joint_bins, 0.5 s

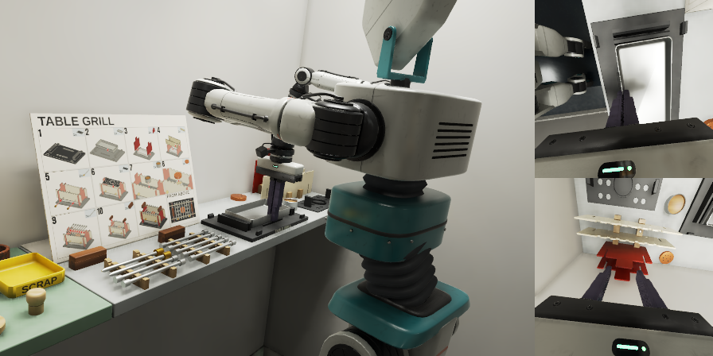R joints 105 32 -98 53 97 -81 10, 669 -285 197, 27 5 -96, -19 98 0, 58. L joints 93 12 -102 99 90 -78 9, 398 -6 32, 3 0 -100, 98 20 3, 2. Torso joints 392. Base. Camera -397 847 397, 68 -70 -21, -69 -71 12

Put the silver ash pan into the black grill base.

128 128 128 129 128 128 128 116 130 129 130 130 130 126 129 0 128 128 128 128
